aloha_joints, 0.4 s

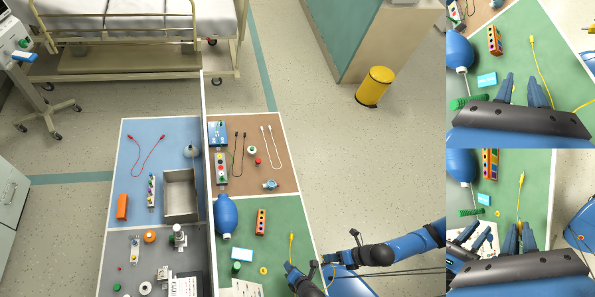R joints -41 -12 123 -17 -83 -85, 406 -19 163, 54 9 -84, -69 -53 -50, 13. L joints -3 7 99 31 -85 84, 537 74 148, 28 -53 -80, -91 10 -39, 32. Torso joints 816. Base. Camera 756 402 1338, 18 -53 -83, -92 -38 4
[-0.059, 0.115, 1.736, 0.540, -1.489, 1.470, 0.34, -0.711, -0.205, 2.155, -0.291, -1.448, -1.487, 0.13, 0.816, 0.000, 0.000, 0.000]

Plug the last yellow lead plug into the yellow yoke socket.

[-0.153, 0.202, 1.399, 0.735, -1.321, 1.640, 0.34, -0.595, -0.364, 2.171, 0.055, -1.133, -1.695, 0.00, 0.816, 0.000, 0.000, 0.000]
